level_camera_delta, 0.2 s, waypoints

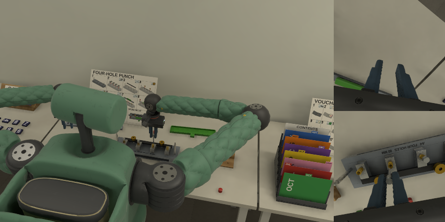R -50 1152 1378, 0 100 0, -98 0 22, 12. L -498 1125 1412, 1 100 0, -99 1 -13, 26. Base. Camera 1296, 1 59 81, 100 -2 0

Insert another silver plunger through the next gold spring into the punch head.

R496507500500500500488 L501500500
